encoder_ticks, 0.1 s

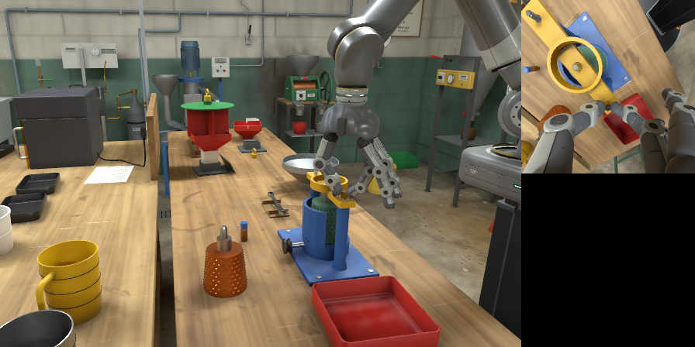R joints 55 27 62 115 -46 64 -128, 524 -33 201, 0 0 -100, -67 75 0, 7, tips 0 -17 176, 30 98 175, 0 14 178, -30 95 176. Torso joints 813. Camera 982 648 486, -35 -89 -30, -93 37 0
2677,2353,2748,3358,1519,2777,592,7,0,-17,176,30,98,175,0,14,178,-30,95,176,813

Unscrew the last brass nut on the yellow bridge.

2690,2362,2767,3360,1504,2783,493,0,0,-16,175,30,98,174,0,12,177,-30,95,176,813
